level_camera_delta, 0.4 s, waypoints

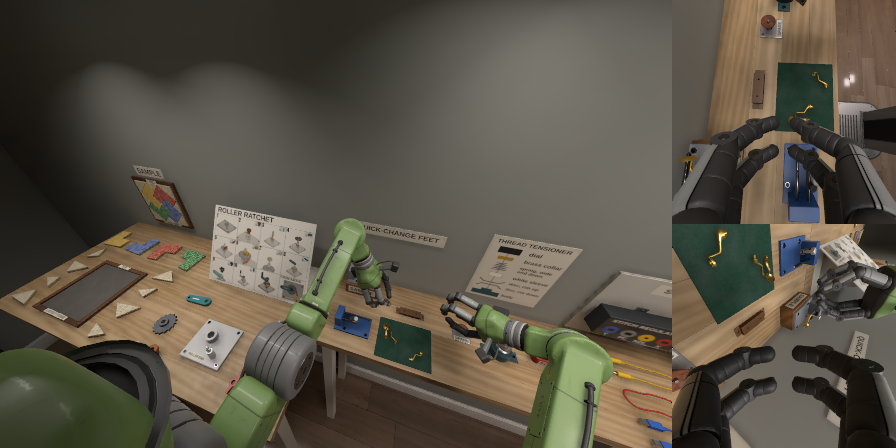R 311 566 371, -54 48 69, -54 -83 16, 16, tips 18 -16 131, 18 16 131, -18 16 130, -18 -16 130. L 141 586 422, 42 90 -13, -30 1 -95, 10, tips 18 13 147, 18 -13 147, -18 -13 146, -18 13 147. Base. Camera 710, 0 59 81, 100 0 0

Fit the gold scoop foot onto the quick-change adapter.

R506501496494498507500t500500500i500499500m500500500r500500500 L507520492498492550499i500500500m500500500r500500500 B500500500
